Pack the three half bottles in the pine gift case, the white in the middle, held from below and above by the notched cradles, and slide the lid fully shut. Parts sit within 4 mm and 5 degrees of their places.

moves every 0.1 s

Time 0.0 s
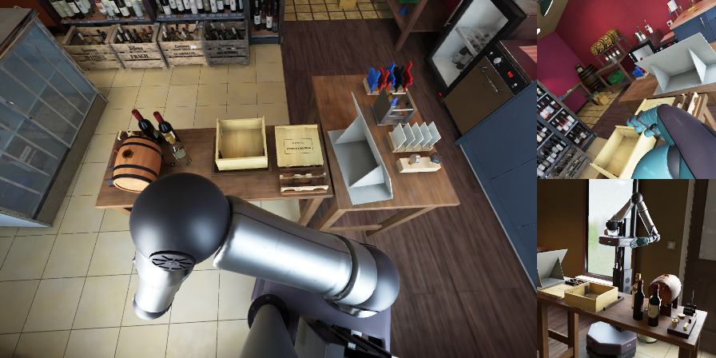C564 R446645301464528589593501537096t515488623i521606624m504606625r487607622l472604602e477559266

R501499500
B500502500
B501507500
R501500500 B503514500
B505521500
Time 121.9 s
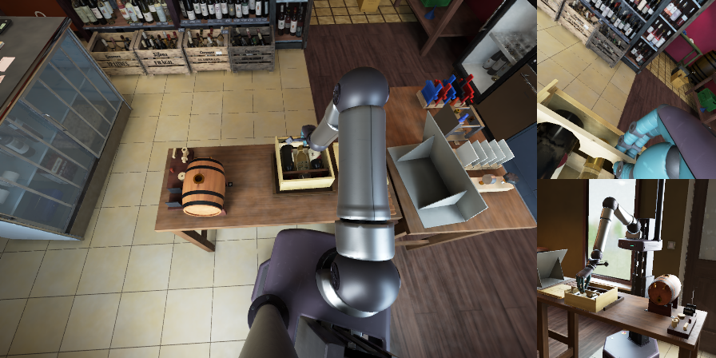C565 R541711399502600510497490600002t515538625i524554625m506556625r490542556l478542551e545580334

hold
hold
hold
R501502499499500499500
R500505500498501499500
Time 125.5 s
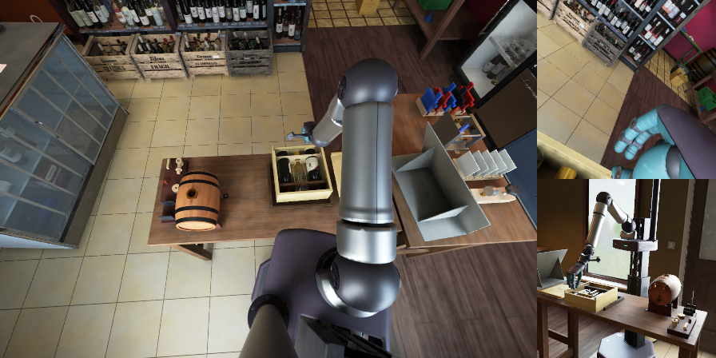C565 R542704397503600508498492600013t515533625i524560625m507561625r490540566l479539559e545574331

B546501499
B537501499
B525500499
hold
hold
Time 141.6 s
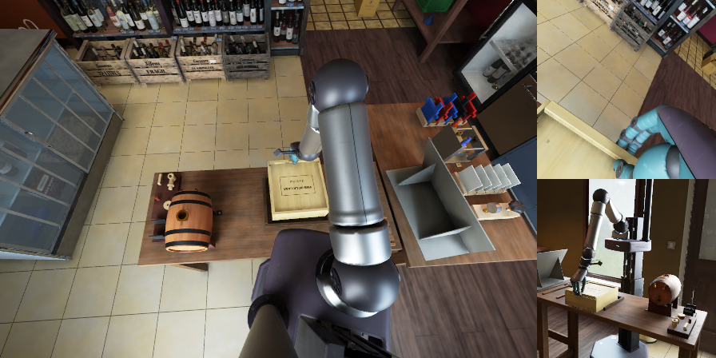C565 R528712374501599488492512599009t516540623i524563626m507563626r490543556l478542551e531573329

hold
hold
hold
R501499497t502510496i498489496m500488494
R501498500t501503499i499496499m500496498
Rt500499500i500501500m500501500
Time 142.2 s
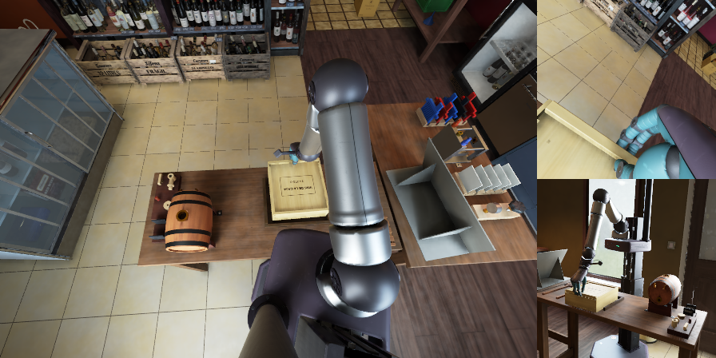C565 R528712373501599488492512599009t516540623i524564626m506564626r490543556l478542551e531573329

R501497500t500497500i500503500m500503500
R501490501t500495500i500505500m500505500
R502480501501500500500t500489500i500505499m500505499r500498504l501498502
R504471500505500500500t500490501i500502499m500502499r500499503l501497503e499478487
R507463499509500501500i500499500m501499500r500498507l500499504e499473483
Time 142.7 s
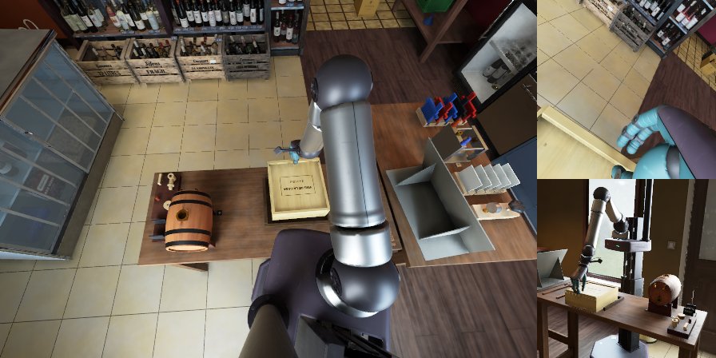C565 R528708374501599489492511599025t516530623i524569625m506569625r490542558l479540553e531569327

R510457497514500501500r500500504l500499503
R512454496517500502500r500499503
R512459496516500502500t500499501r500500502l500500502
R511468497513500501500r500500502l501500502
R508480498508500501500r500500502
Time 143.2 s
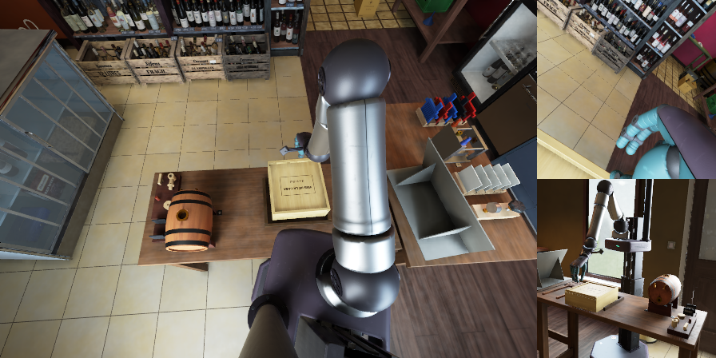C565 R532692375499600508492492599026t515526625i524567626m507568626r490541563l478539557e532558320

Rr500500502l501500502
Rl500500502
hold
Rr500499501
hold
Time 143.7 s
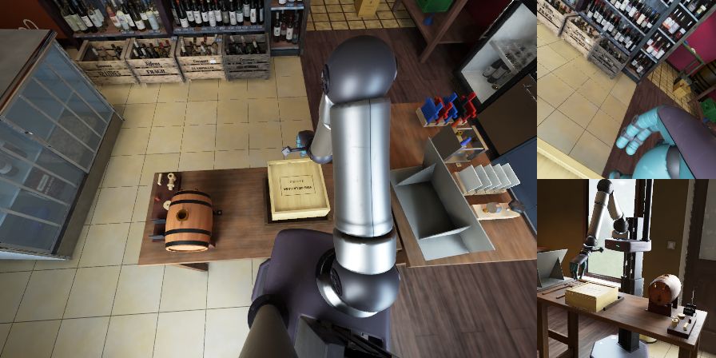C565 R533690375499599512492488599026t515526625i524567626m507568626r490541565l478539559e532557319

hold
hold
hold
hold
hold
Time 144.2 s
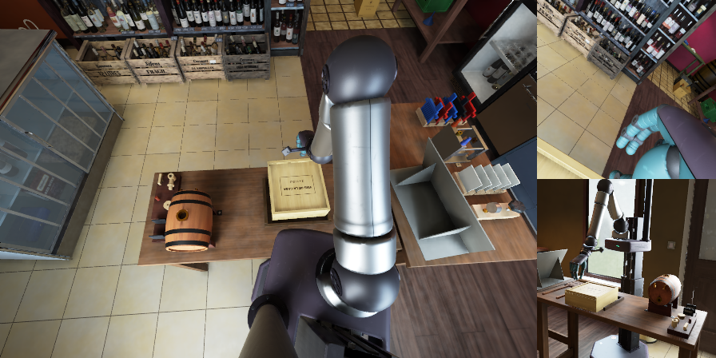C565 R533690375499599512492488599026t515526625i524567626m507568626r490540566l478539559e532557319

done
